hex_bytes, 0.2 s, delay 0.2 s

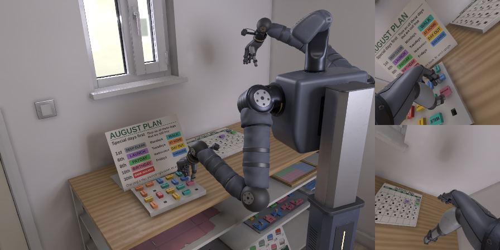R 334 229 1572, 0 100 0, -29 0 96, 96, tips 15 -12 123, 21 106 124, 4 106 125, -13 107 122, -28 104 102. L -32 676 1160, -4 100 6, 54 7 -84, 30, tips 15 -24 124, 24 -69 125, 7 -70 125, -10 -40 66, -22 -39 59. Base. Camera 745, -2 34 94, 100 6 0

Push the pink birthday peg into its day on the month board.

80080080080080080000080080080080080080080080080080080080080080080080480280B800800800AF6800800800800800800800800800800800800800800800800800800
